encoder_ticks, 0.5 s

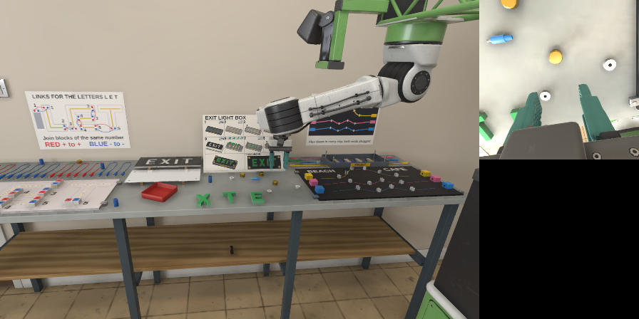R joints -100 76 103 108 -72 -82 -6, 617 273 108, 0 1 -100, -8 -100 -1, 50. Torso joints 547. Base. Camera -407 571 537, 93 -12 -36, -12 -99 2
910,2914,3225,3272,1227,1118,1980,50,547,0,0,2048

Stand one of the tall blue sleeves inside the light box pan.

909,2914,3225,3271,1226,1119,1981,50,547,-19,106,2048
